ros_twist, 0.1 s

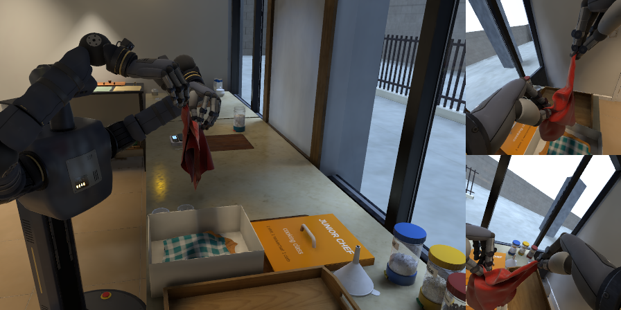R 547 -61 526, 43 28 -86, 86 15 48, 0, tips 14 43 125, 22 50 125, 4 49 125, -12 47 122, -28 49 109. L 528 54 436, 15 -49 -86, -95 16 -26, 0, tips 16 -35 125, 22 -49 125, 4 -49 125, -13 -47 122, -28 -49 109. Base. Camera 1010 -778 707, -39 85 -35, 91 42 1

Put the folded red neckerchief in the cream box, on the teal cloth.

right_twist: {linear: {x: 0.002, y: 0.008, z: 0.004}, angular: {x: -0.06, y: 0.00, z: -0.07}}
right_gripper: {position: 0.000}
right_thumb: {thumb_x: 0.000, thumb_y: 0.000, thumb_z: 0.000}
right_index: {index_x: 0.000, index_y: 0.000, index_z: 0.000}
right_middle: {middle_x: 0.000, middle_y: 0.000, middle_z: 0.000}
right_ring: {ring_x: 0.000, ring_y: 0.000, ring_z: 0.000}
right_little: {little_x: 0.000, little_y: 0.000, little_z: 0.000}
left_twist: {linear: {x: 0.000, y: 0.000, z: 0.000}, angular: {x: 0.00, y: 0.00, z: 0.00}}
left_gripper: {position: 0.000}
left_thumb: {thumb_x: 0.000, thumb_y: 0.000, thumb_z: 0.000}
left_index: {index_x: 0.000, index_y: 0.000, index_z: 0.000}
left_middle: {middle_x: 0.000, middle_y: 0.000, middle_z: 0.000}
left_ring: {ring_x: 0.000, ring_y: 0.000, ring_z: 0.000}
left_little: {little_x: 0.000, little_y: 0.000, little_z: 0.000}
cmd_vel: {linear: {x: 0.000, y: 0.000}, angular: {z: 0.00}}
